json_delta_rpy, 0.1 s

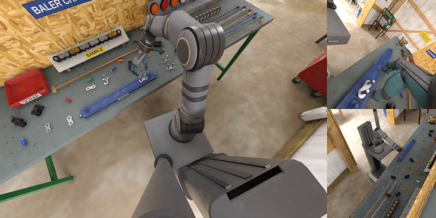R 421 96 92, 0 0 -100, -25 97 0, 47, tips 12 9 105, 20 69 105, 5 69 105. Base. Camera -9 138 579, 34 -14 -93, -37 -93 0

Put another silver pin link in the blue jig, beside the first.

{"arm": {"position": {"x": 0.0, "y": 1.1, "z": -0.1}}, "base": {"forward": 0.0, "left": -3.2, "turn_left": 0.3}}
